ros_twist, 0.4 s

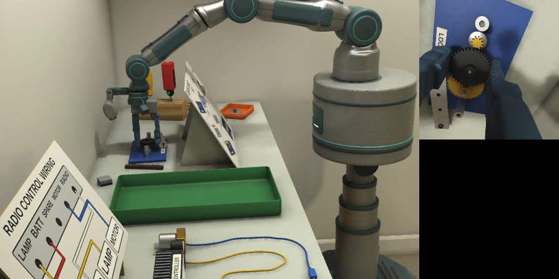R 770 112 45, 5 0 -100, 100 5 5, 48. Base. Camera 548 1839 657, 0 -94 -34, -100 2 -5

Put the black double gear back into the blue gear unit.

twist: {linear: {x: 0.002, y: 0.000, z: -0.021}, angular: {x: 0.00, y: 0.00, z: 0.00}}
gripper: {position: 0.038}
cmd_vel: {linear: {x: 0.000, y: 0.000}, angular: {z: 0.000}}
